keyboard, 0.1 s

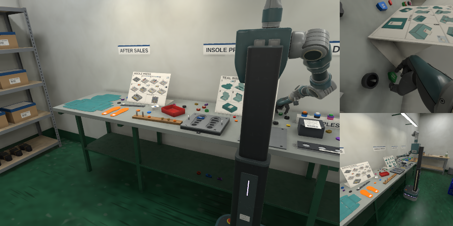R 797 582 1449, 21 93 31, -84 1 54, 21, tips 16 21 124, 15 72 125, 7 43 74, -10 40 66, -21 39 60. Base. Camera 603, -2 35 93, 100 4 0

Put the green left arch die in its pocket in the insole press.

> f1
